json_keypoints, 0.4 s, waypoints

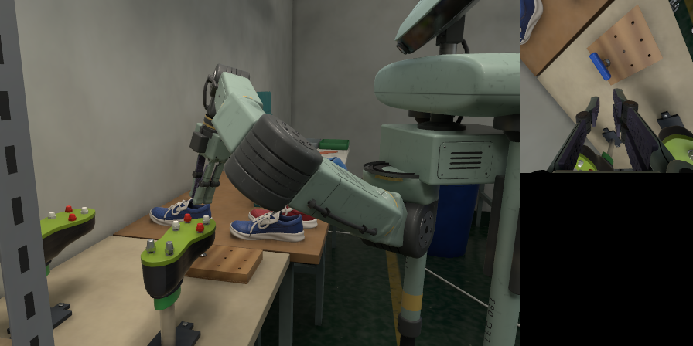R 594 -188 195, 27 -14 -95, -54 80 -27, 21. Camera 568 680 420, -12 -97 -21, -99 12 0
{"arm": {"points": [561.5, -171.8, 309.0, 605.5, -204.6, 200.3, 583.3, -171.6, 189.2]}}

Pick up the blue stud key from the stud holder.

{"arm": {"points": [583.0, -229.1, 272.5, 614.0, -248.3, 156.4, 579.2, -226.8, 150.9]}}
